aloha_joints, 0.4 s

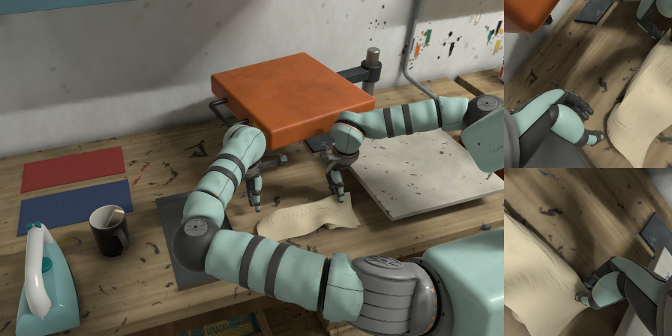R joints 113 20 -98 65 -98 84 -140, 531 61 23, -53 0 -85, 85 0 -53, 1, tips 14 29 105, 18 42 106, 3 43 106. L joints 74 72 -54 95 114 -94 59, 543 281 55, -40 -1 -92, -90 18 39, 31, tips 13 -18 105, 18 -61 105, 3 -61 106. Torso joints 185. Camera -271 556 832, 75 -24 -61, -32 -95 -1
[1.296, 1.262, -0.950, 1.665, 1.996, -1.647, 1.030, 0.39, 0.013, -0.018, 0.105, 0.018, -0.061, 0.105, 0.003, -0.061, 0.106, 1.964, 0.352, -1.716, 1.135, -1.707, 1.462, -2.437, 0.02, 0.014, 0.029, 0.105, 0.018, 0.042, 0.106, 0.003, 0.043, 0.106, 0.185]

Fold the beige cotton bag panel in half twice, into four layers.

[1.086, 1.361, -0.768, 1.757, 1.939, -1.351, 0.658, 0.39, 0.013, -0.017, 0.105, 0.018, -0.061, 0.106, 0.003, -0.062, 0.106, 1.964, 0.352, -1.716, 1.134, -1.707, 1.462, -2.437, 0.00, 0.013, 0.031, 0.104, 0.018, 0.040, 0.105, 0.004, 0.042, 0.105, 0.184]
